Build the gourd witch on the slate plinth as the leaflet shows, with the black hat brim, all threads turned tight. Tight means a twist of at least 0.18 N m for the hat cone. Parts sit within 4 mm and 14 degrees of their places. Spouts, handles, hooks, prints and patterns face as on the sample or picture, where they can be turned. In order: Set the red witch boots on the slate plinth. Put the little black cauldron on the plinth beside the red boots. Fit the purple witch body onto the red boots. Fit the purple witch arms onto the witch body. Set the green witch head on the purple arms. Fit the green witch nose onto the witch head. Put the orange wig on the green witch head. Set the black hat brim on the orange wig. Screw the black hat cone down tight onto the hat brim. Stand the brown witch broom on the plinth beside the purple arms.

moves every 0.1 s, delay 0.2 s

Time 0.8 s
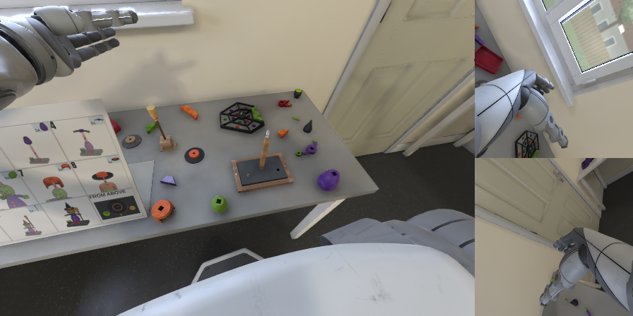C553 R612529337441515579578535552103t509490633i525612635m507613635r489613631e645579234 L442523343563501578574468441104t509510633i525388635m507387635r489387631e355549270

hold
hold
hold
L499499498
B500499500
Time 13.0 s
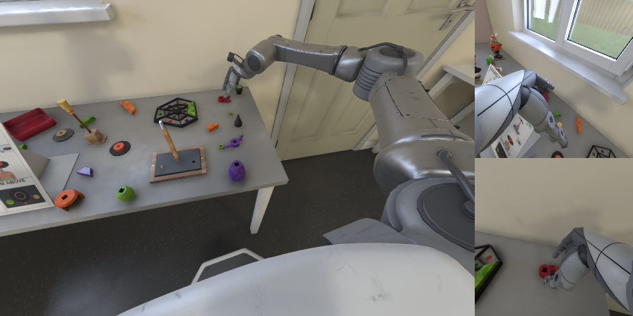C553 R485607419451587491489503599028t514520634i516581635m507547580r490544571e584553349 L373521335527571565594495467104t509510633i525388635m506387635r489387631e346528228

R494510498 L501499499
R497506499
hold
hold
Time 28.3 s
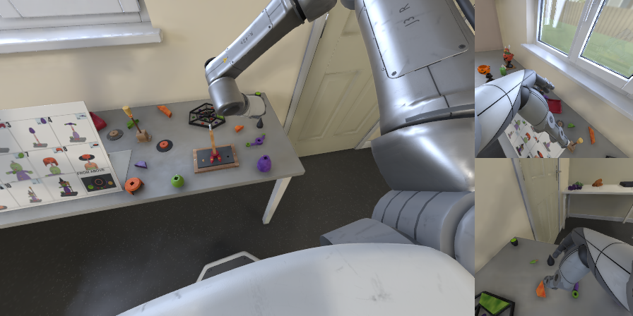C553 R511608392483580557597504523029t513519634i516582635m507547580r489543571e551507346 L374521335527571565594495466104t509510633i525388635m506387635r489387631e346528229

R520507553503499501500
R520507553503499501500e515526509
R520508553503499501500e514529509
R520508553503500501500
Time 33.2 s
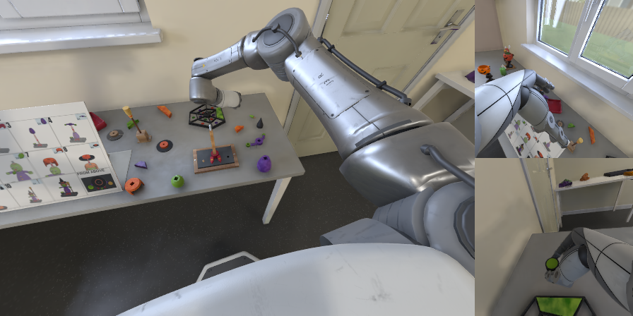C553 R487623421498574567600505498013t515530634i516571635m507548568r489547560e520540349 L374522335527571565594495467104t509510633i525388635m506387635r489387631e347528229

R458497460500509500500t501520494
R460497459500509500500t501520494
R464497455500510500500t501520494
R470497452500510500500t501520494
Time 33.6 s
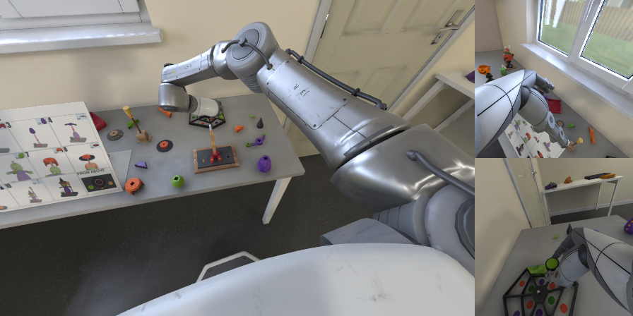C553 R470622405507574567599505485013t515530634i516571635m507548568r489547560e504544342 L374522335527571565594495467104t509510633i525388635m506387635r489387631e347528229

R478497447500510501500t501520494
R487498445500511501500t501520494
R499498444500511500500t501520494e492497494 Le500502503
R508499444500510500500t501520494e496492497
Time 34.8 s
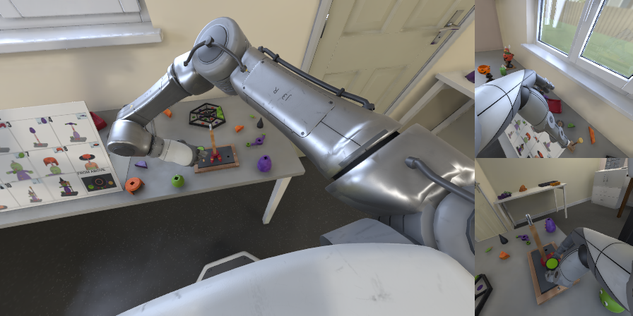C553 R466623348530574561587505451013t515530634i516571635m507548568r489547560e495540336 L374521336527571565594495466104t509510633i525388635m506387635r489387631e347529230

Rt501520494
Rt501520494
Rt501520494
Rt500520494
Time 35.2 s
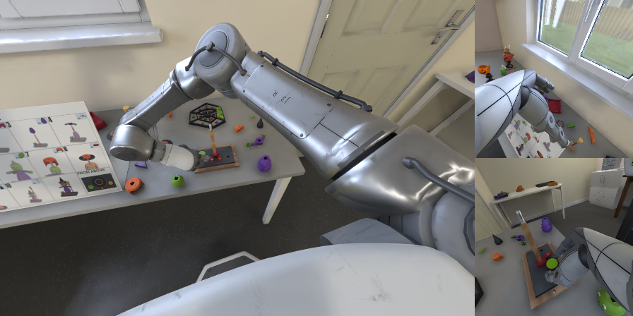C553 R467624346530574560586505450013t515530634i516571635m507548568r489547560e495541336 L374521336527571565594495466104t509510633i525388635m506387635r489387631e347529230

R502500500t500520494
R501502500500500499500t500520494
R501504501499500499500t500520494
R500505501t500520494
R501506500t500520494
R501507499t500520494
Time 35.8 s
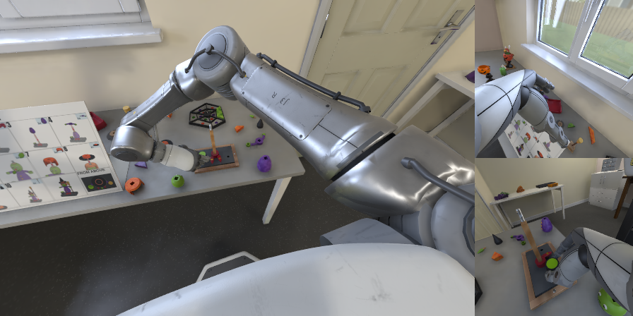C553 R467626347531574559586504450013t515530634i516571635m507548568r489547560e495542336 L374521336527571565594495466104t509510633i525388635m506387635r489387631e347529230

R501506499t500520494
R501503499t500520494
Rt500520494
Rt500520494
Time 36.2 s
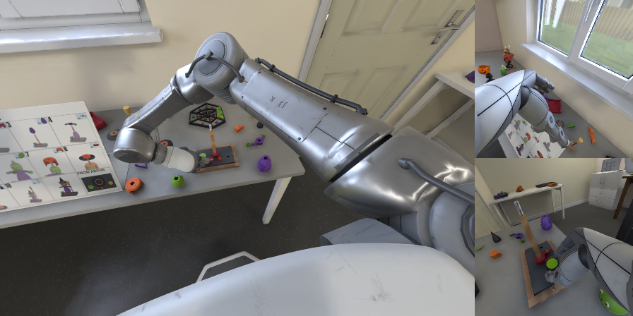C553 R467628347531574559586503450013t515530634i516571635m507548568r489547560e494544336 L374521336527571565594495466104t509510633i525388635m506387635r489387631e347529230

R501501500t500520494
R501499500t500520494
Rt500520494
Rt500520494
Rt500520494
Rt500517495i503482495
R501500499t500507498i501493498
R501501499t500499500i499500500
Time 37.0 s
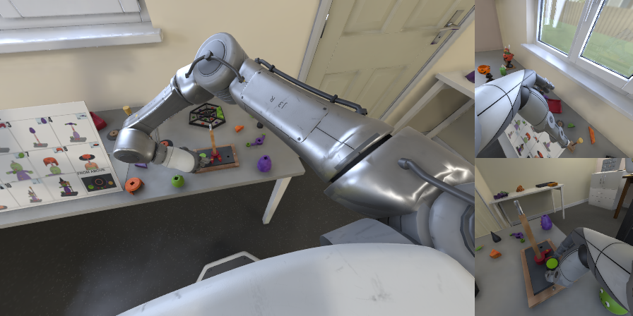C553 R467628347531574559586504450013t515530634i516571635m507548568r489547560e494544336 L374521336527571565594495466104t509510633i525388635m506387635r489387631e347529230

Ri500501500
hold
R502500500t500499500i500501500
Rt500498500i500502500
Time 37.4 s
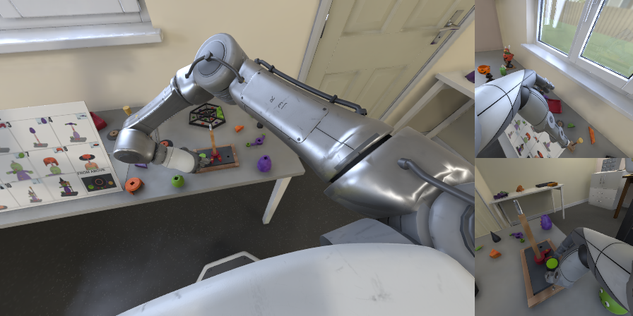C553 R467629347531574559586504450016t515528634i516573636m507548568r489547560e494544336 L374521336527571565594495466104t509510633i525388635m506387635r489387631e347529230

Rt499494500i500506500m500499503r500499502
R501499499t499492500i500508500m500499506r500497506
R499493495t498490500i500510500m500498508r500497507
R497486489500501500500t498490500i500510500m499500507r500498507
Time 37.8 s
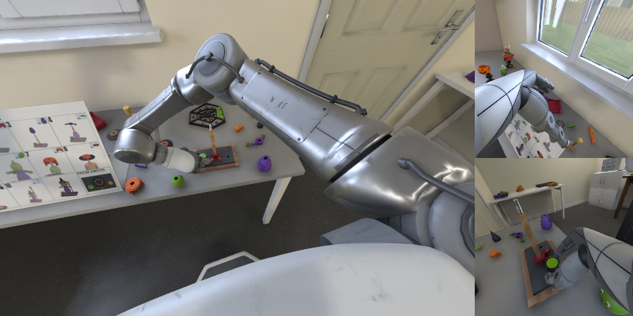C553 R467629347531574559586504450022t514524634i516577636m507547569r489546562e494544336 L374521336527571565594495466104t509510633i525388635m506387635r489387631e347529230

R503480482500505500500t498490500i500510500m499500506e499484498
R514478477499511501500i500507500r500500503e505478502
R525481479498516501500
R533487483498519502500
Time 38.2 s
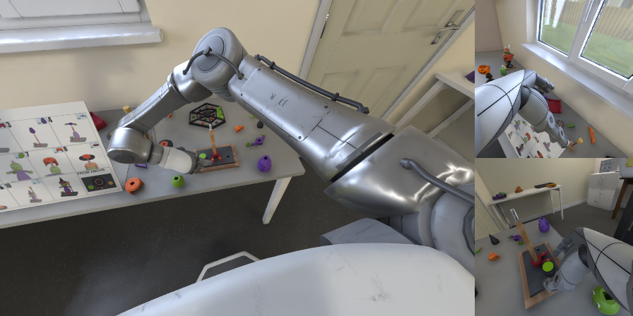C553 R467624343533575558585504448038t512513634i516589636m507547578r489543569e494541335 L374522336527571565594495466104t509510633i525388635m506387635r489387631e347529230

R538492487498520502500
R540493488498521502500
R539494489497521502500
R539494490497521502500m500500501
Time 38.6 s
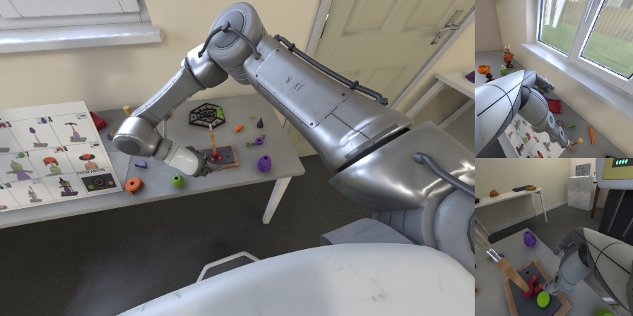C553 R480618334544577546568505427043t512510634i516592636m506547579r489544571e508534343 L374521336527571565594495466104t509510633i525388635m506387635r489387631e347529230

R539495493498521502500
R538495497499521502500
R537496502499521502500
R535497507498521502500
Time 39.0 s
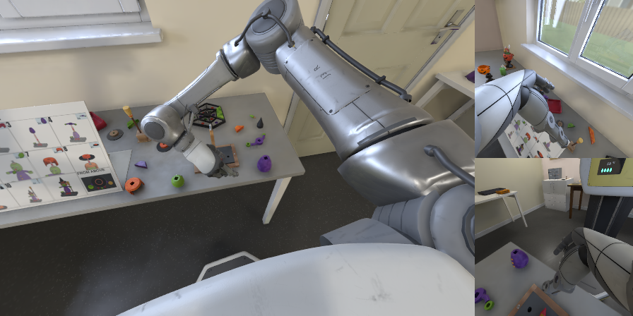C553 R496616331553579530545504411043t512509634i516592636m506547580r489544571e527532350 L374521336527571565594495466104t509510633i525388635m506387635r489387631e347529230

R533498515498520502500
R531500523499520502500
R528507526500518502500
R525516524500515502500
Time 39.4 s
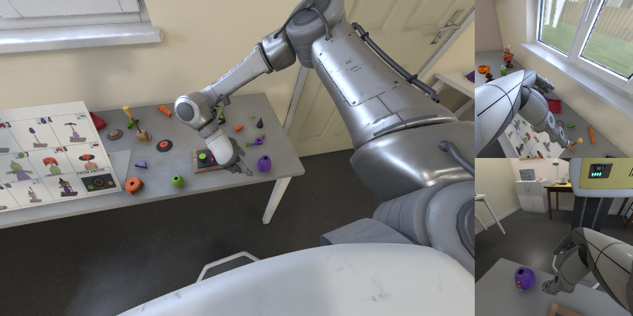C553 R508615333556581515521504402043t512510634i516592636m506547580r489544571e542532353 L374521335527571565594495466104t509510633i525388635m506387635r489387631e346529229

R519521516500509501500
R511521506
R504514500
R501505499501500500500
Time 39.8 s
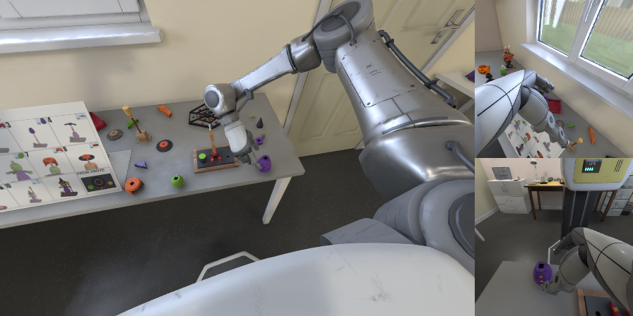C553 R518622342556583502499503400043t512509634i516592636m506547580r489544571e556537354 L374521335527571565594495466104t509510633i525388635m506387635r489387631e346529229

R501500499
hold
hold
hold
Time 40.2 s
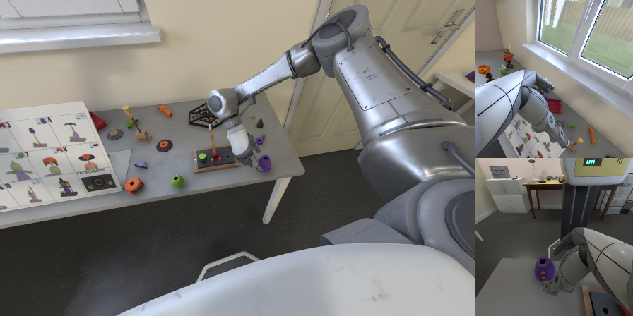C553 R518625342556583502499504400043t512509634i516592636m506547580r489544571e556538354 L374521335527571565594495466104t509510633i525388635m506387635r489387631e346529229

R504503499e499500500
R508508499500500501500
R510511499
R510512500
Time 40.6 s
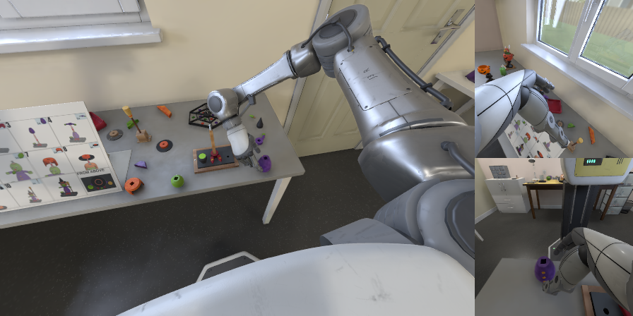C553 R519625342556583503499504400043t512509634i516592636m506547580r489544571e556538354 L374521335527571565594495466104t509510633i525388635m506387635r489387631e346529229

R509511500
R508510500
R505506499
hold
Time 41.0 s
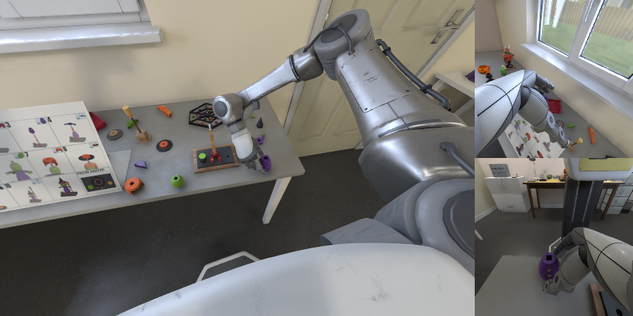C553 R522630342556583502499504400043t512509634i516592636m506547580r489544571e559541354 L374521335527571565594495466104t509510633i525388635m506387635r489387631e346529229

R501499499
hold
Rt500499500
Rt500502500i500496500
hold
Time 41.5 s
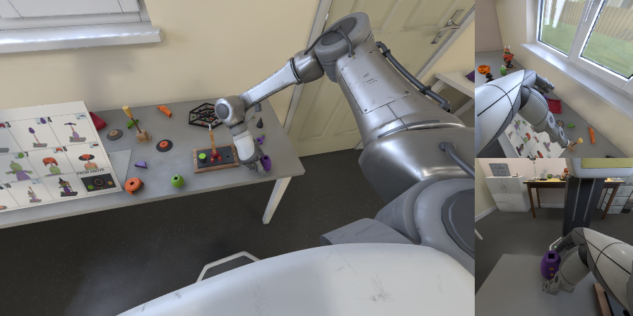C553 R523631342556583502499504400043t512509634i516592636m506547580r489544571e559541354 L374521335527571565594495466104t509510633i525388635m506387635r489387631e346529229

hold
Rt500502500i500496500
Ri500496500
Rt500502500i500495500
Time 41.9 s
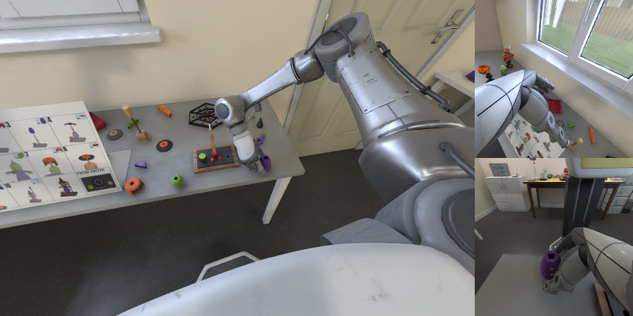C553 R523631342556583502499504400040t512511634i516588636m506547580r489544571e559541354 L374521335527571565594495466104t509510633i525388635m506387635r489387631e346529229

Ri500495500
Rt500502500i500494500
Rt500502500i500494500
Rt500503500i500494500
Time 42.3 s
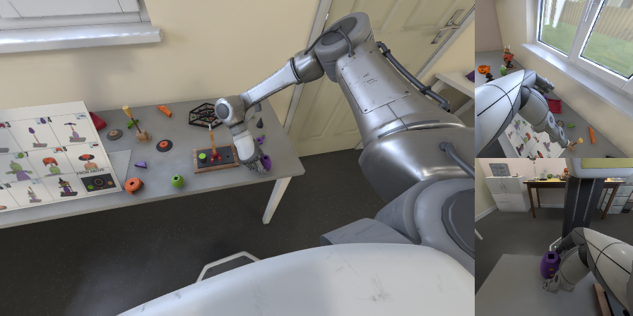C553 R523631342556583502499504400034t512513634i516581636m506546580r489544571e559541354 L374521335527571565594495466104t509510633i525388635m506387635r489387631e346529229

Rt500499500i500498500
Rt500507499i501491498m500501499
Rt501515498i502484496m500500497r500500497
R501498500500499500500t501521497i502480495m500500496
R501491500500498500500t501521497r500500497
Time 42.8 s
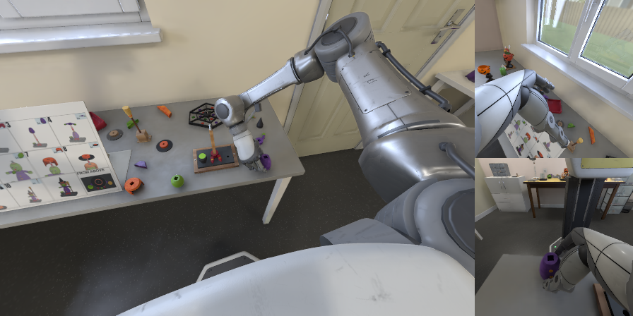C553 R523631342556583502499504400032t513514634i517577635m506547580r489544571e559541354 L374521335527571565594495466104t509510633i525388635m506387635r489387631e346529229

R500483499500496500500t501522497i502480495m500500497r500500497
R497476499500491500500t501522497m500500497r500500497
R495474499500485500500t502522497m500500497r500501497
R494475500500481500500t501522496m500500497r500501497
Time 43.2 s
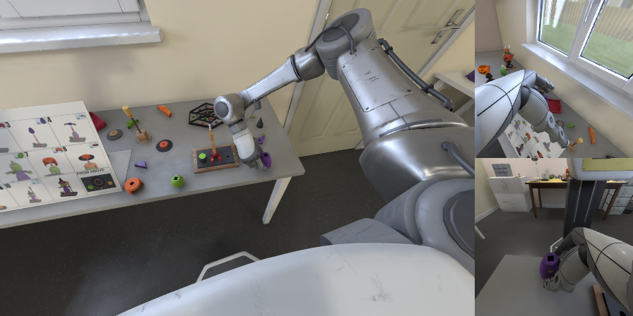C553 R523628342555583504501504400030t513515634i516576635m507547576r489544567e559539354 L374521335527571565594495466104t509510633i525388635m506387635r489387631e346529229

R494479500500480500500t502522496m500500497r500501497
R494482500500480500500t501522497m500500497r500501497
R494484500500481500500t501521497m500500497
R494485499500481499500t501521497m500501498r500501498
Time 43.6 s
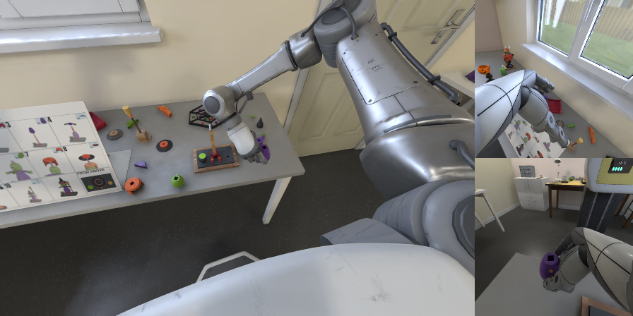C553 R520618343552583519529504404030t513515634i516577635m507547571r489545562e552530353 L374521335527571565594495466104t509510633i525388635m506387635r489387631e346529229

R494485499500481499500t501522497m500501498r500501499
R494485500500480500500t501522497m500502499
R494485500500480500500t501522497e484482495
R495484500500480500500t501521497e487483495
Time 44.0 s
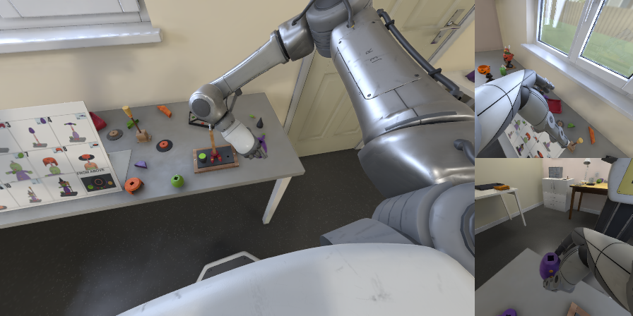C553 R517612344545583532554504416031t513515634i516577635m507548568r489546560e546524352 L374521335527571565594495467104t509510633i525388635m506387635r489387631e346529229

R495484500500481500500t501521497e489484495
R495485500500481500500t501522497i503479495
R495485501501480500500t501522497
R495486500501480500500t501522497e492482493
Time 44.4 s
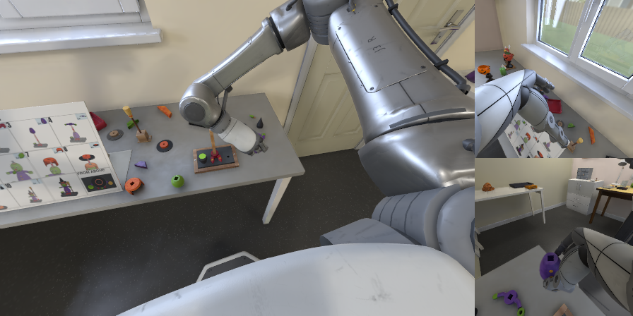C553 R514606345534583544575504434031t513515634i516577635m507549568r489546560e542517350 L374522335527571565594495466104t509510633i525388635m506387635r489387631e346529229

R495485500500481500500t501522496e487473488
R495484500500481500500t501522496e489473487
R495484501500480500500t501522496e495478490
R495485501500480500500t501521496
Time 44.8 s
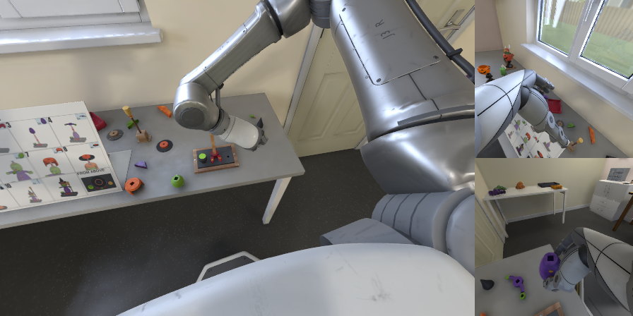C553 R511600345520583552591504458031t513515634i517577636m507549568r489546560e538507345 L374521335527571565594495466104t509510633i525388635m506387635r489387631e346529229

R495486502500481500500t501521496
R495486501500481500500t501521496
R495486501500481500500t502521497
R494487501501481500500t502521497
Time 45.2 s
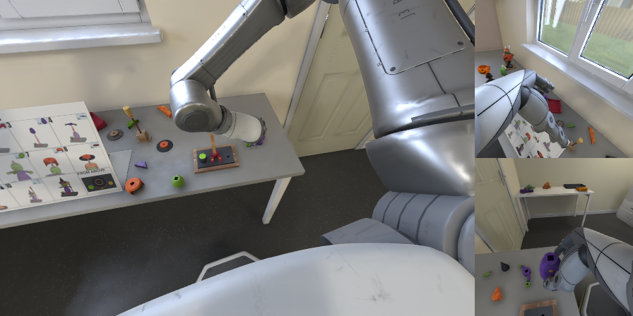C553 R507594346505583555599504485031t513515634i517577636m507549568r489546560e539501342 L374522336527571565594495466104t509510633i525388635m506387635r489387631e346529229

R494487502501481500500t502521497
R494488502500480500500t502521497
R494488503500480500500t502521497
R493489503500480500500t502522497
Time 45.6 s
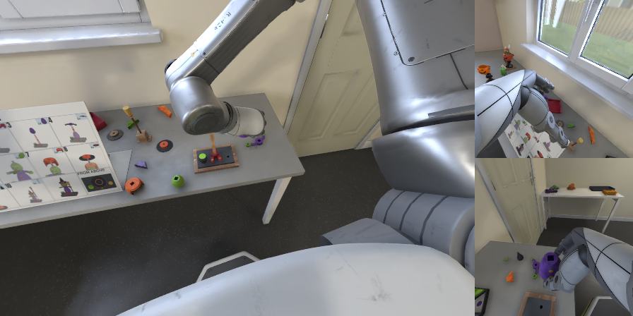C553 R504589347490583555599504512031t513515634i517577636m507549568r489546560e542495340 L374522336527571565594495466104t509510633i525388635m506387635r489387631e346529229

R492489503500481500500t502522497e513488493
R492491502500481500500t502522497e514489494
R492492503500480501500t502522496
R491492504500480501500t502522496e522499500
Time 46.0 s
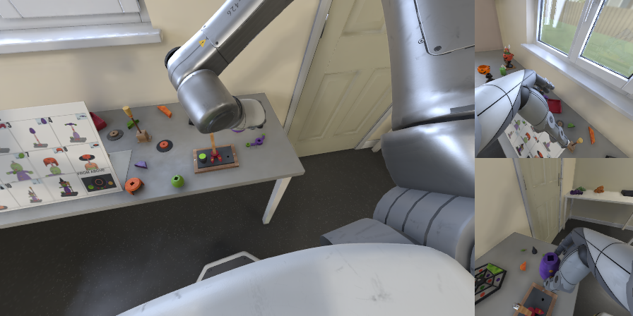C553 R500585349475583550592504539031t513515634i517577636m507549568r489546560e547490337 L374521336527571565594495466104t509510633i525388635m506387635r489387631e346529230

R491493504501480500500t502522496
R490494504501480500500t502521497
R489495504500480500500t502521497
R488496504500481501500t502521497
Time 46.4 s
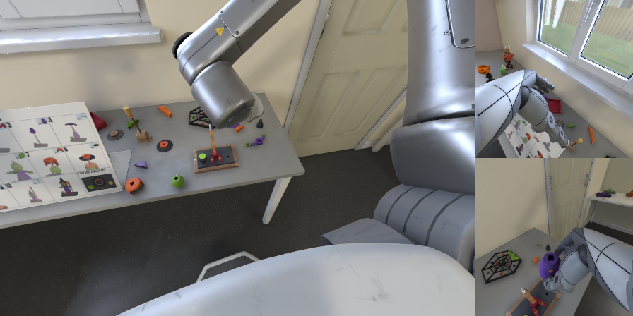C553 R496583350464583542579504561031t513515634i517577636m507549568r489546560e554490337 L374522336527571565594495466104t509510633i525388635m506387635r489387631e346529230

R488498505500481501500t502521496
R487499505500480501500t502521496
R486499506500480501500t502521497
R486499506500480501500t502521497
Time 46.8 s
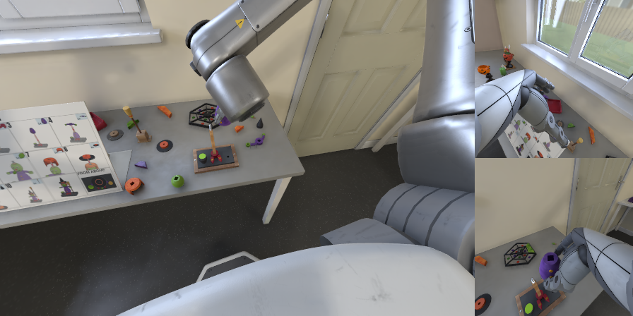C553 R489581352453583529557504582031t513515634i517577636m507549568r489546560e564490336 L374522336527571565594495466104t509510633i525388635m506387635r489387631e346529229

R486500505500480500500t502521497e517504499
R487502505500480500500t503522497e515505499
R487504505500481501500t503522497
R490507504500486501500t503522497
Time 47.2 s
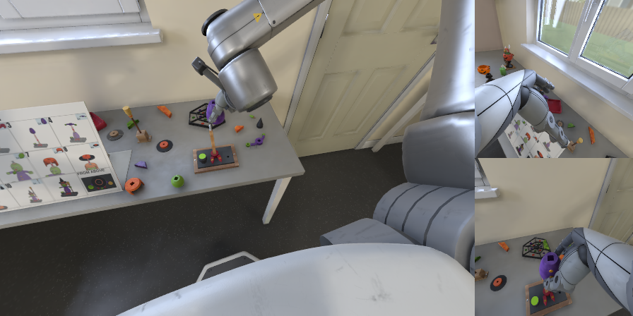C553 R483582353447583516535504594031t513515634i517577636m507549568r489546560e569491336 L374522336527571565594495466104t509510633i525388635m506387635r489387631e346529229

R494508503500491501500t503522497
R498506501500495501500t503522497
R500503500t503522497
Rt503522497
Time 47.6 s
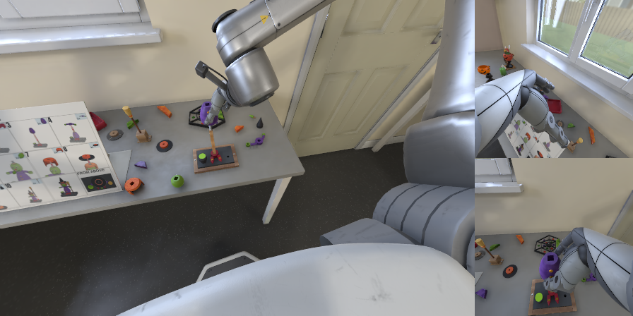C553 R478584355445583504513504599031t513515634i517577636m507549568r489546560e573495337 L373521336527571565594495466104t509510633i525388635m506387635r489387631e346529229

Rt503522496
Rt503522496
Rt503522496
R501500500t503521497
R501502501500501500500
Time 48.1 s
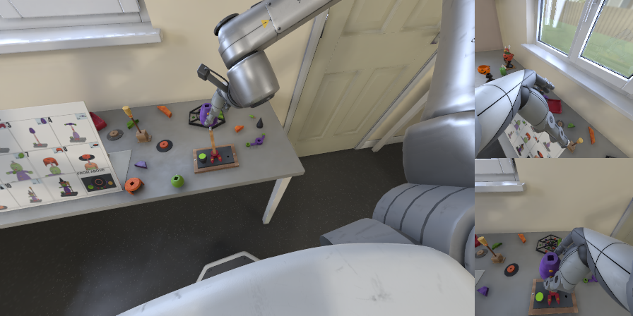C553 R478585355444583504513504599031t513515634i517577636m507549568r489546560e573495337 L373521336527571565594495466104t509510633i525388635m506387635r489387631e346529229

R501505502499502499500
R501509501499502499500
R501512500
R501513499
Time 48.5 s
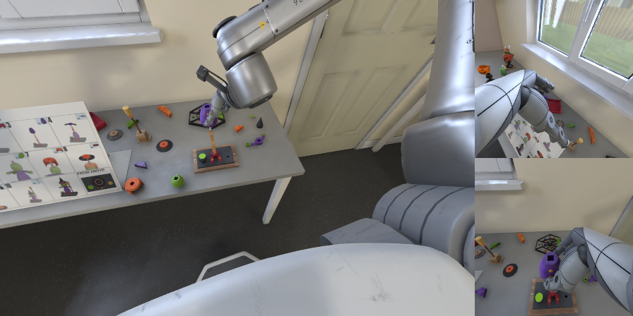C553 R478587356445583504514505599031t513515634i517577636m507549568r489546560e572496338 L373521336527571565594495466104t509510633i525388635m506387635r489387631e346529229

R501513499
R501513499
R501514499e492509507
R501519499e489512508
